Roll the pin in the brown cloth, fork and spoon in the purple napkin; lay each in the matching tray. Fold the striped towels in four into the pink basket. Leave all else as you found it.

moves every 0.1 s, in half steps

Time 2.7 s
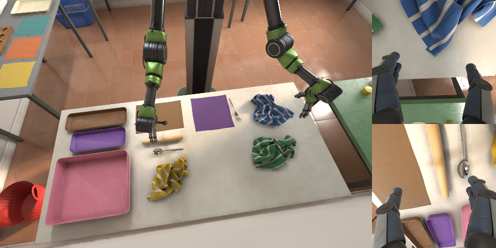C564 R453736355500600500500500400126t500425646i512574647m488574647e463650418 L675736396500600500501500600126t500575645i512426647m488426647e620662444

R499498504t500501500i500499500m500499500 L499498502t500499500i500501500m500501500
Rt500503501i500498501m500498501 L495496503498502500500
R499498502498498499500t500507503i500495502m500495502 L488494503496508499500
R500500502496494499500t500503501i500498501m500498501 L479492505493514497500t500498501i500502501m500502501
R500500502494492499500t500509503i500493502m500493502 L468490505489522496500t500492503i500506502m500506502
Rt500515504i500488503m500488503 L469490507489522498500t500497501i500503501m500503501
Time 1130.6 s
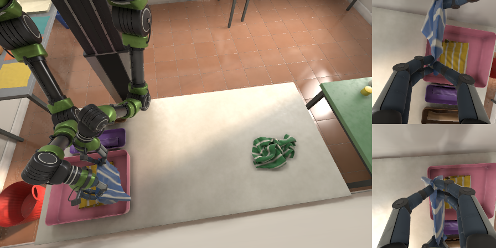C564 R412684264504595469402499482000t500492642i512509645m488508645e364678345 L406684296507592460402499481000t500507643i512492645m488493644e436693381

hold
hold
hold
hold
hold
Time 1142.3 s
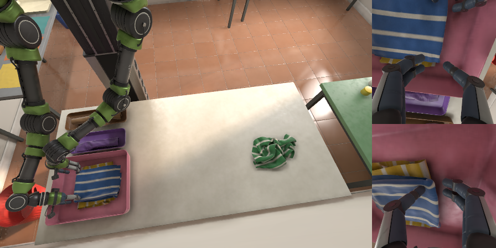C564 R347755263519598503403520483034t500474645i512525647m488525646e330679341 L345738298507599485402504483036t500527646i512474647m488474647e413685377

L569456521491502507500
L573462522491500505500
L566470521
L550480516496500501500
L531488511
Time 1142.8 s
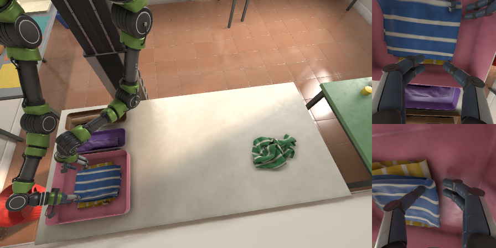C564 R347755263519598503403520483034t500474645i512525647m488525646e330679341 L358731301503598479401499484036t500527646i512474647m488474647e423693385

L515494506498500500500
hold
hold
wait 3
L502500500
hold
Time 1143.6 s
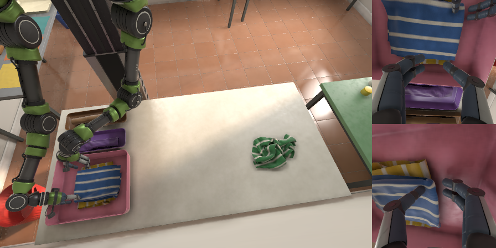C564 R347755263519598503403520483034t500474645i512525647m488525646e330679341 L360730302503598479401499484036t500527646i512474647m488474647e424693387

hold
hold
R502490502500498500500 L513492506
R502482500502498502500i500501500m500501500 L526486512498500500500
R502470498510498504500 L547476520494500499500
R502460498513498506500t500499500 L567468527492500499500
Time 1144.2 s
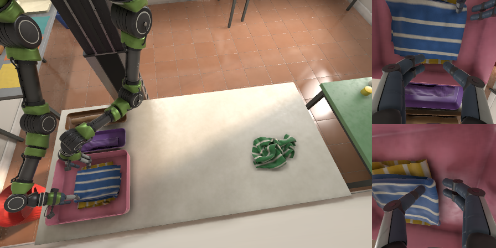C564 R347753263519598505403519482034t500474645i512525647m488525646e330678340 L364728303503597478401499484036t500527646i512474647m488474647e426695388

R502452500505500509500 L582464529492502499500
R502448502490500511500 L590464531492502499500
R503446507482500509500 L593466529492502497500
R501444506478502509500 L593468527492500497500
R501444508479502507500 L595472523495500495500
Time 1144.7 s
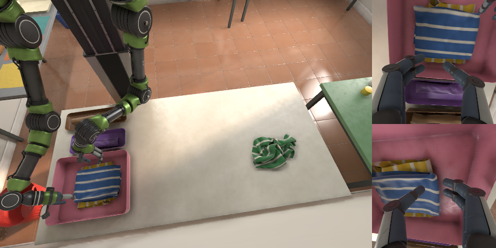C564 R347744263513599502403513482035t500473645i512526647m488525646e332683346 L380722308503596472401499485036t500527646i512474647m488474647e435699398

R503444509479502505500 L598476520497500495500
R504442513477502502500 L598478518497500495500
R505442519477502502500 L598480518497502495500
R506442525477502502500 L600480518
R505440531477502502500 L600482520498500498500
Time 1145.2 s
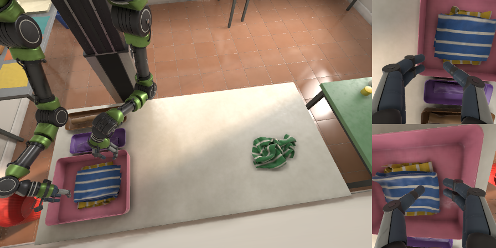C564 R347731265509598484402506482035t500473645i512526647m488525646e333690356 L402717312506595469401501486036t500527646i512474647m488474647e442701405

R506440535477502502500 L602484521496500499500
R506440539477502502500 L600486520
R508440540477500502500 L598490520
R508444540479500503500 L592492517498500500500
R506454535482500501500 L577496514498500500500
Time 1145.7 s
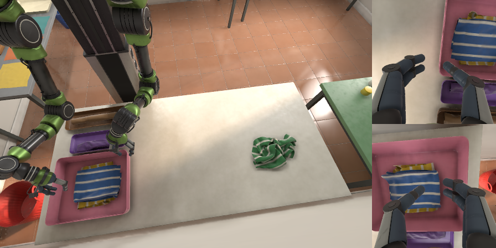C564 R348718272507594467402501482035t500473645i512526647m488525646e335696368 L423714315505594467401501486036t500527646i512474647m488474647e446702412

R504464527486500502500 L559496512
R501478516 L533496507
R501490508 L515498505
hold
hold
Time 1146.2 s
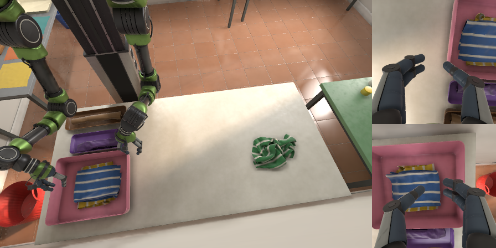C564 R349714275507592461402499482035t500473645i512526647m488525646e335697372 L431714316506594466401501486036t500527646i512474647m488474647e447702414

hold
hold
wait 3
R500500500 B500501500
L500500502 B500505500
R500498502 B499510500
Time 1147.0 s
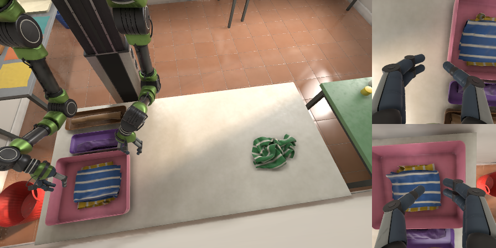C564 R349714275507592462402500482035t500473645i512526647m488525646e336697372 L432714317506594466401501486036t500527646i512474647m488474647e448702414

B499516500
B499521500
B498527500
B498532500
B498536500
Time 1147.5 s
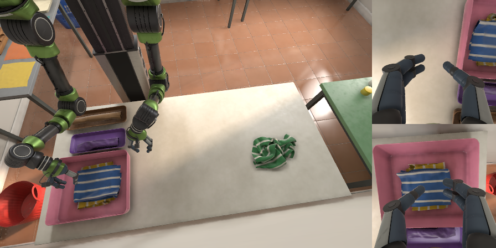C564 R363714279507592461402500482035t500473645i512526647m488525646e348697375 L445714320506594466401501486036t500527646i512474647m488474647e460702417

L502498502 B497540500
B497545500
B497550500
B497554500
B496557501
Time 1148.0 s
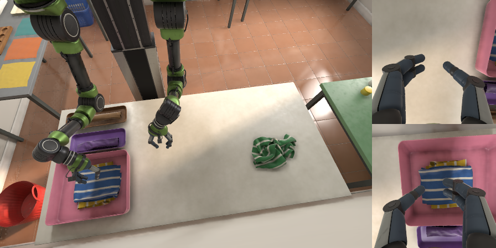C564 R389714284507592462402500482035t500473645i512526647m488525646e373697380 L471714325506594466401501486036t500527646i512474647m488474647e485702422

B496560501
B496563500
B496566500
B496569500
B495571500
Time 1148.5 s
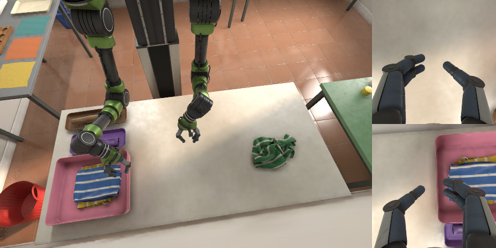C564 R424714292507592462402500482035t500473645i512526647m488525646e407697388 L506714333506594466401501486036t500527646i512474647m488474647e518702430

B495572500
B495573501
B496574501
B495575500
B495575500
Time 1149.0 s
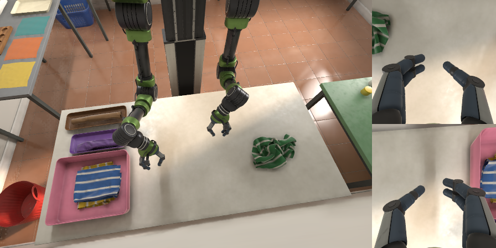C564 R463714301507592462402500482035t500473645i512526647m488525646e446697397 L545714342506594466401501486036t500527646i512474647m488474647e557702438

B495574500
B496573500
B495573500
B495571501
B496569501
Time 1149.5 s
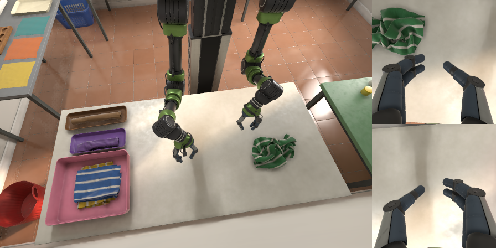C564 R502714309507592462402499482035t500473645i512526647m488525646e484697405 L584714351506594466401501486036t500527646i512474647m488474647e596702447

B496567500
B496564500
B496561500
B497558500
B497554500
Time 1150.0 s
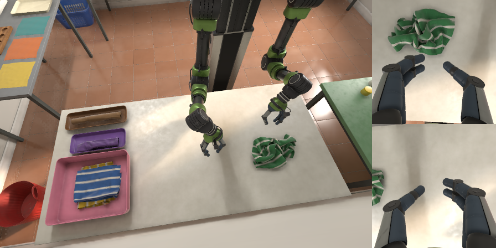C564 R535714317507592461402499482035t500473645i512526647m488525646e518697413 L617714358506594466401501486036t500527646i512474647m488474647e630702455

B497550500
B497546500
B497542500
B497537500
B498532500
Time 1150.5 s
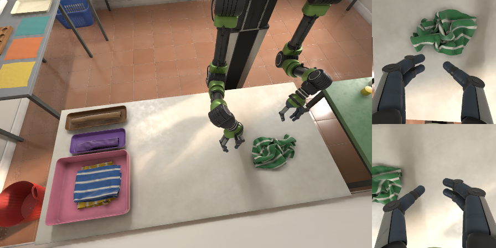C564 R557713322507592461402499482035t500473645i512526647m488525646e541697418 L639714363506594466401501486036t500527646i512474647m488474647e653702460

B498527500
B498522501
B499517500
B500511500
B500506500
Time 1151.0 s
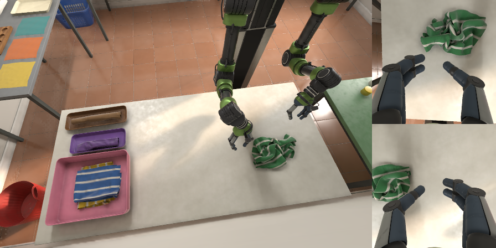C564 R567713324507592461402499482035t500473645i512526647m488525646e552697421 L649714366506594466401501485036t500527646i512474647m488474647e664702463

hold
hold
hold
hold
hold
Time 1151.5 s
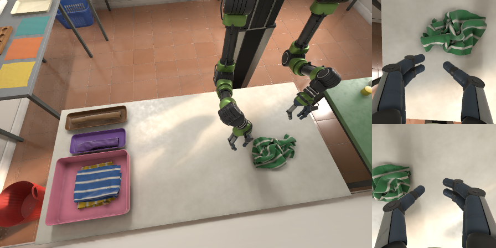C564 R566714324507592462402500481035t500473645i512526647m488525646e553697421 L648714366506594466401501485036t500527646i512474647m488474647e664702463

hold
hold
hold
hold
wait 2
L504498503497504495500
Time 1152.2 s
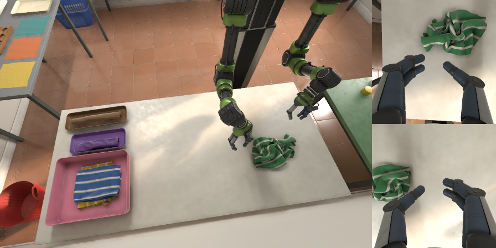C564 R567714324507592462402500481035t500473645i512526647m488525646e553697421 L649714366506594466401501485036t500527646i512474647m488474647e664702463

L508498503493508491500
L513500506489516482500
L517502507484522475500t500499500i500501500
L519502505481528470500
L521502506481530468500m500501500
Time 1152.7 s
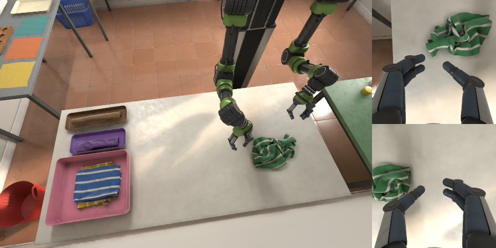C564 R567714324507592462402500481035t500473645i512526647m488525646e553697421 L652714366514588456401515499035t500526646i512475647m488474647e665703466

L523504506483532469500
L521504506485532469500t500499500i500501500
L521506506485534471500
L519506505487532471500m500501500
L519506505487532471500
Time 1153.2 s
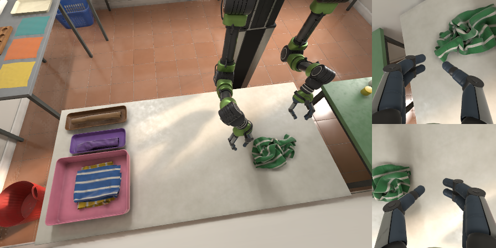C564 R567714324507592462402500481035t500473645i512526647m488525646e553697421 L656715366520579442409537518033t500525646i512475647m488475647e665703472

L518508503488532472500
L518508503490532474500
L518510503492532474500t500499500i500501500m500501500
L516510503492532476500
L516510503492532476500
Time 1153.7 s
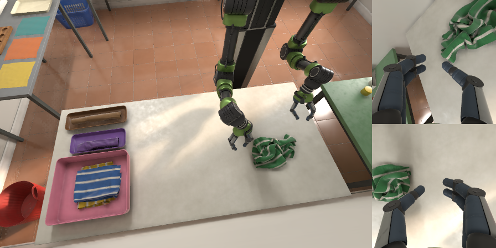C564 R567714324507592462402500481035t500473645i512526647m488525646e553697421 L660717366520571432423554534031t500525645i512476647m488476647e665702477

L516512503493532479500
L514512502493530479500t500499500i500501500
L514512500495530479500
L512512500495530479500
L512514500497530481500
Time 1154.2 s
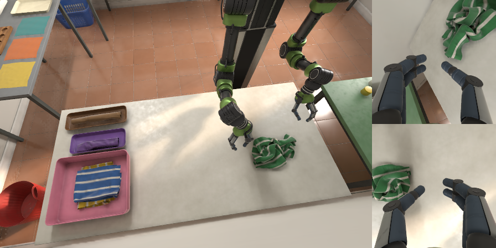C564 R567714324507592462402499481035t500473645i512526647m488525646e553697421 L663719366513565425444567548030t500524645i512477647m488477647e665702480

L512514500497530483500
L512514500497532483500m500501500
L512516500497532483500
L510516500499530484500i500501500
L510516500498530486500
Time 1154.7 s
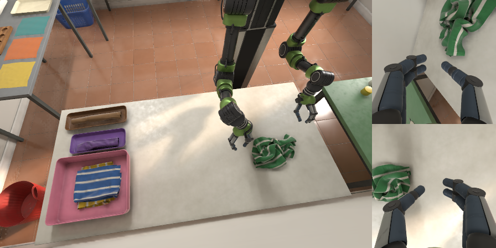C564 R567714324507592462402499481035t500473645i512526647m488525646e553697421 L665723365503562422464574557029t500523645i512477647m488478646e664702481

L508516499498530488500t500496499i500503499m500503499
L508518499498530488500t500499500i500501500m500501500
L509518497500530488500
L509518497500530488500
L509520497500532490500
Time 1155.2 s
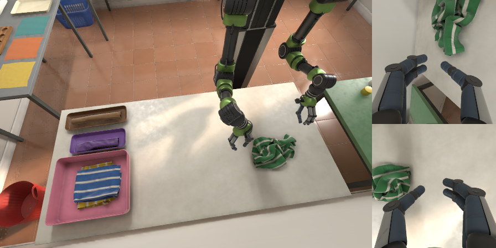C564 R567714324507592462402499481035t500473645i512526647m488525646e553697421 L666726364492562422483577562027t500522645i512479646m488478646e663702480

L507520497500532490500
L507520497499530492500i500501500m500501500
L507520497499530492500i500501500m500501500
L507520497501530492500t500496499i500503499m500503499
L505522497501532492500t500499500i500499500m500499500
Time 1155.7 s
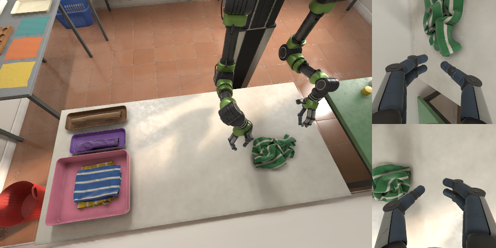C564 R567714324507592462402499481035t500473645i512526647m488525646e553697421 L667731363477563425504577564024t500521645i512480646m488480646e663702477

L505522497501532494500t500497499i500502499m500502499
L505522497501532494500t500501501i500499501m500499501
L505522497501532494500t500498500i500502500m500502500
L505524497501532494500t500500501i500501501m500501501
L505524495501532496500t500497499i500502499m500502499
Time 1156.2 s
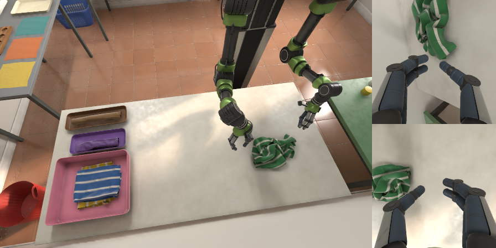C564 R567714324507592462402499481035t500473645i512526647m488525646e553697421 L668737362463564433522576561022t500520645i512481647m488481646e664703472

L505524495502532498500t500501500i500500501m500500501
L503524494502532498500i500499500
L503526494502534498500t500501500i500499500m500499500
L501530494500534498500i500501500m500501500
L501534494498532500500i500501500
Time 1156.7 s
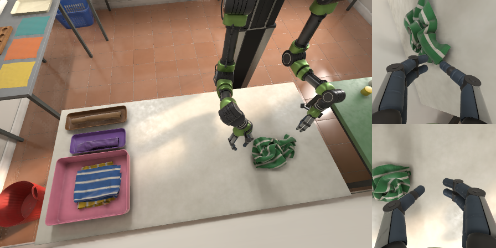C564 R567714324507592462402499481035t500473645i512526647m488525646e553697421 L668743361449565445537575554022t500520645i512481647m488481647e666703465

L497542493494530501500t500497499i500503499m500504499
L495550493489528502500t500499500i500502500m500502500
L493554495486526502500t500497499i500503499m500503499
L493554495484524501500t500494498i500505498m500505498
L493546495486518502500t500500501i500501500m500501500
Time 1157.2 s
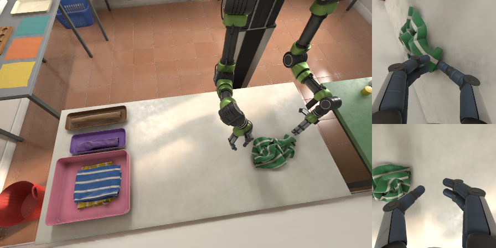C564 R567714324507592462402499481035t500473645i512526647m488525646e553697421 L667752359438561451545579541015t500517644i512484646m488484646e667702462

L494534497489514502500t500498500i500502500m500503500
L496518497t500503502i500497502m500497502
L500508500t500502501i500498501m500497501
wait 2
L500498502
hold
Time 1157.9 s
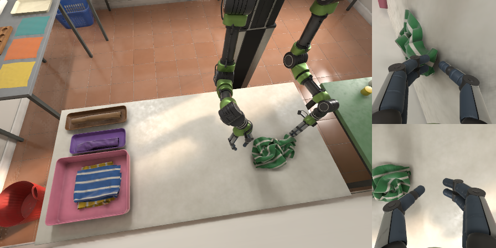C564 R567714324507592462402499481035t500473645i512526647m488525646e553697421 L666757359434558452547581535018t500518646i512483647m488483647e667702461

hold
Lt500501500i500499500
L500498498
L501498496t500503500i500497500m500498500
L499498492
L500498490
L500498488t500502500i500498500m500497500
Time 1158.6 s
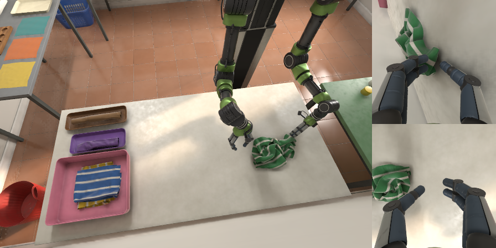C564 R567714324507592462402499481035t500473645i512526647m488525646e553697421 L666757357434558452547581535023t500521646i512480647m488481647e668702460

L500498488m500498500
L500498488498500498500i500498500m500498500
L500496488t500501500i500499500
L498498488
L494498487500500500500
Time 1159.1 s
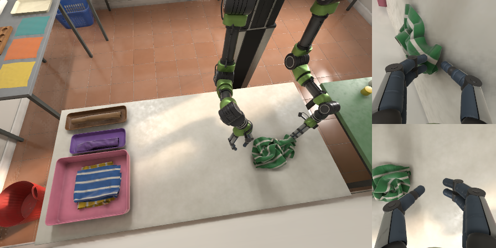C564 R567714324507592462402499481035t500473645i512526647m488525646e553697421 L666756354435558451547581534027t500522646i512479647m488479647e668702458

L492498488
L489498492
L489498494
L489498494
L489498494
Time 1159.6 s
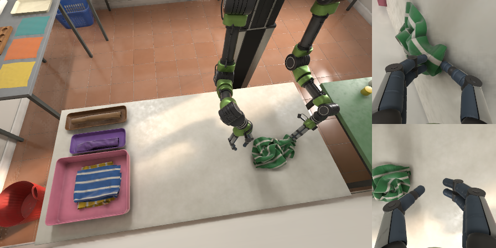C564 R567714324507592462402499481035t500473645i512526647m488525646e553697421 L664756352435558452547581534027t500523646i512479647m488479647e668702456

L487498494
L487498496
L486498498
L486500498
L486500500
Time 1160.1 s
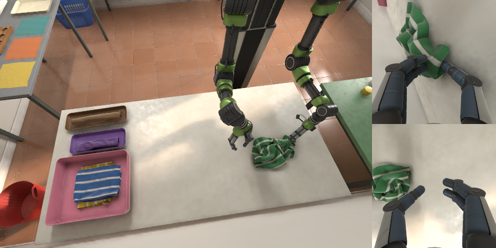C564 R567714324507592462402499481035t500473645i512526647m488525646e553697421 L661756351435558452547581534027t500523646i512479647m488479647e668702456

L486498502
L485498504
L485498506
L487498508
L490498509
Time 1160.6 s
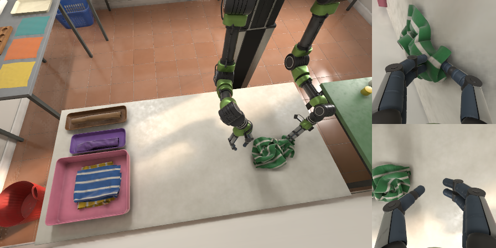C564 R567714324507592462402499481035t500473645i512526647m488525646e553697421 L658756351435558452547581534027t500523646i512479647m488479647e668702456

L492498509
hold
hold
hold
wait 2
L496498501498500502500
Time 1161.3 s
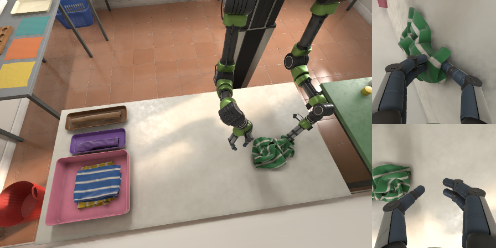C564 R567714324507592462402499481035t500473645i512526647m488525646e553697421 L657756352435558452547581534027t500523646i512479647m488479647e667702457

L491500503497500504500
L489500502497500506500
L490500500497500506500
L490500500497500506500
L490500500
